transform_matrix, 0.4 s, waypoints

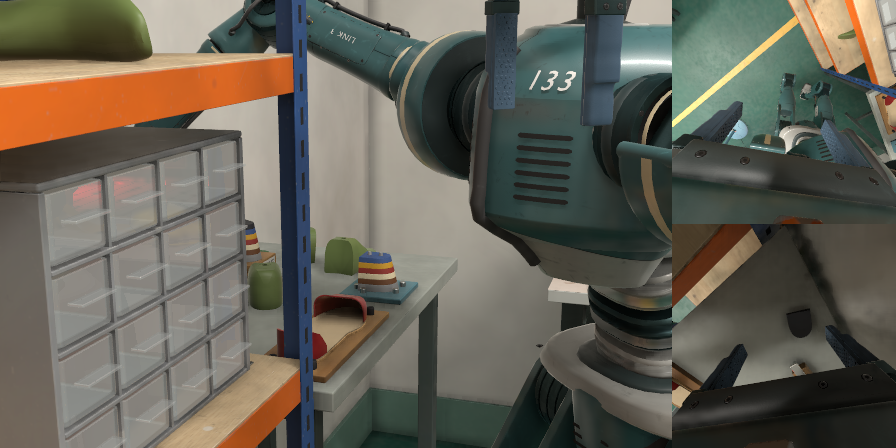R 421 -549 64, 1 -1 -100, 44 -90 1, 110. L 226 201 399, 0 -1 -100, 0 -100 1, 110. Base. Camera 621 771 460, -36 -91 -22, -93 37 -1
right matrix: 0.898 0.440 0.010 0.421 0.440 -0.898 -0.005 -0.549 0.007 0.009 -1.000 0.064; gripper: 0.110
left matrix: 1.000 0.000 -0.002 0.226 0.000 -1.000 -0.009 0.201 -0.002 0.009 -1.000 0.399; gripper: 0.110
base: 0.000 0.000 0.000

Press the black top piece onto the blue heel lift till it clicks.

right matrix: 0.901 0.433 0.010 0.421 0.433 -0.901 0.000 -0.550 0.009 0.005 -1.000 0.018
left matrix: 1.000 0.001 0.000 0.226 0.001 -1.000 -0.001 0.201 0.000 0.001 -1.000 0.400
